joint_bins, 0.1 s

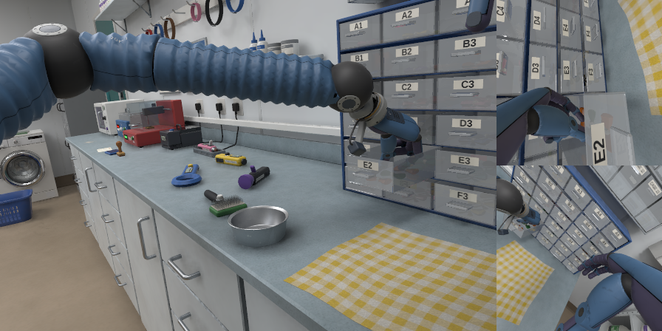R joints 122 24 -77 93 78 -98 67, 731 9 340, 0 0 -100, 100 0 0, 116, tips 15 -27 139, 23 111 142, 6 111 142, -11 111 137. L joints -51 144 53 81 76 -40 7, 995 328 104, 37 46 -81, -79 61 -2, 23, tips 16 -14 145, 15 -68 142, 6 -36 80, -9 -32 71. Torso joints 240. Camera 364 -133 312, 51 83 -23, 84 -54 -10

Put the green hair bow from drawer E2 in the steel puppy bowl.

128 128 128 128 128 128 128 255 128 128 128 128 128 128 128 128 128 128 128 128 128 128 128 128 127 128 129 46 128 128 128 128 128 128 128 128 128 128 128 128 128
